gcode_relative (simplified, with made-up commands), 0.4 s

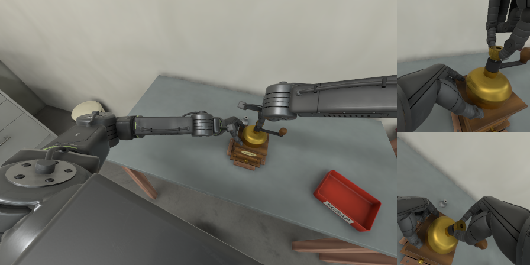R 524 -4 199, -1 -1 -100, 100 1 -1, 9, tips 13 24 104, 13 53 106, 5 37 58, -8 33 51, -17 33 47. L 517 43 109, 9 -67 -74, -99 -12 -1, 48, tips 19 2 105, 16 -81 107, 5 -37 60, -8 -34 54, -18 -33 48. Base. Camera 118 32 626, 53 25 -81, 43 -90 0

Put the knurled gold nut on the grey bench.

T1 G91 G1 X-0.7 Y-0.5 Z0.7 A-0.1 B0.2 C38.9 S0.0
T1 M100 (middle) 0.0 0.1 -1.4
T1 M100 (ring) -0.4 -0.1 -1.3
T1 M100 (little) -0.5 0.0 -2.0
T2 G91 G1 X0.0 Y0.0 Z0.0 A0.0 B0.0 C0.0 S49.8
